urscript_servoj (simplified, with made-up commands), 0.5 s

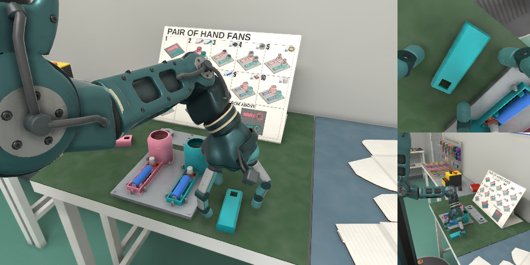R joints -14 -20 105 -39 -76 -100, 286 -19 43, 0 0 -100, -51 86 0, 89, tips 0 -57 153, 44 26 153, -44 26 153. Torso joints 808. Base. Camera -22 -266 422, 59 62 -51, 72 -69 0
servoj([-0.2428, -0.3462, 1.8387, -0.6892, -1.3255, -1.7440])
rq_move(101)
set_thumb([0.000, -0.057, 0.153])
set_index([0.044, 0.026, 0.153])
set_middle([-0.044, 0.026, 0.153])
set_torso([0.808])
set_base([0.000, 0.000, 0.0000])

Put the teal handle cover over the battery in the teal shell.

servoj([-0.2429, -0.3364, 1.7836, -0.6979, -1.2962, -1.7077])
rq_move(148)
set_thumb([0.000, -0.040, 0.152])
set_index([0.032, 0.019, 0.152])
set_middle([-0.032, 0.019, 0.152])
set_base([0.000, 0.000, -0.0002])
